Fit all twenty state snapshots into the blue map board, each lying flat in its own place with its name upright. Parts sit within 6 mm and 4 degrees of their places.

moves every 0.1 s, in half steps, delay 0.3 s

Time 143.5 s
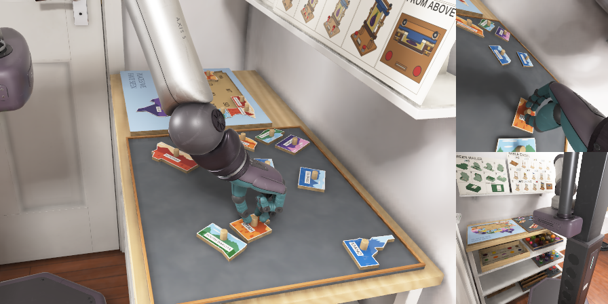C530 R520621403504600503588495547009t515535625i524559626m506559626r490540566l478539560e461495415

Rt501506497i499496498m500497498r500500499l500500499
Rt501511496i498495498m500495497r500500497l501500497
Rt501509497i499496498m500496498
Rt501507498m500497498r500500497l501501497
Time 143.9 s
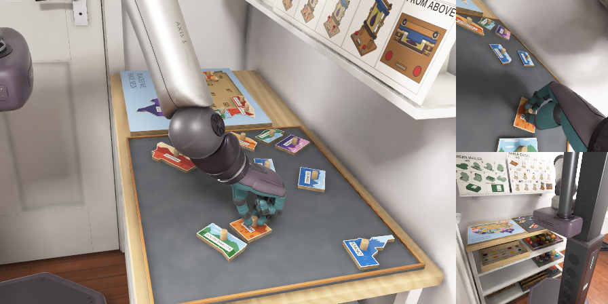C530 R520621403505600503588495547005t515536624i524556626m506556626r490540566l478539560e461496415

R498492500r500500497l501500497
R498480500m500497499l500500498
R496468502r500500497l500500498
R496460508
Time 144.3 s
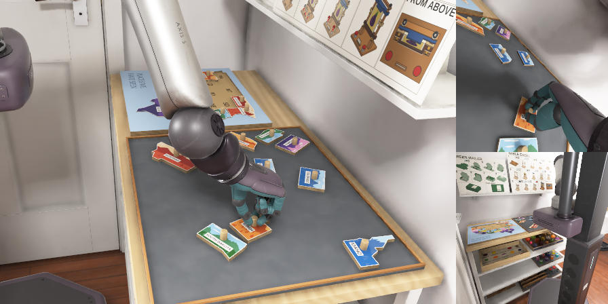C530 R520621403504600503588495547004t515537624i524556625m506556625r490540562l479539556e461496415

R493464520500502500500
R490472537r500501499l500501499
R483482561500504500500
R480490585500504500500
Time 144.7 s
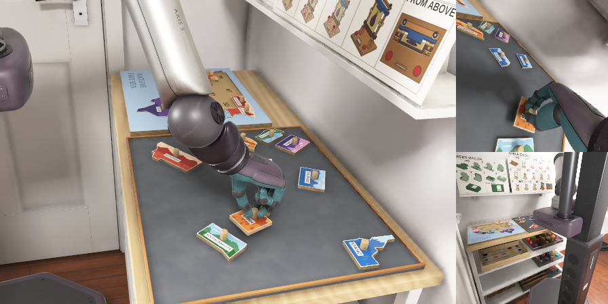C530 R520616404505600503588495547004t515537624i524556625m506556625r490540559l479540554e460493416

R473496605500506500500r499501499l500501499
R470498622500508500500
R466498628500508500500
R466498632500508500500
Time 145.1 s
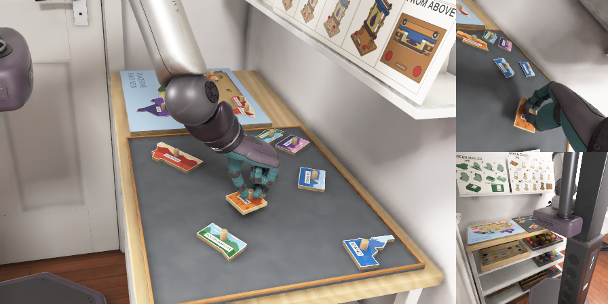C530 R517614417505600502589495545004t515537624i524556625m506556625r490541558l478541553e457486423

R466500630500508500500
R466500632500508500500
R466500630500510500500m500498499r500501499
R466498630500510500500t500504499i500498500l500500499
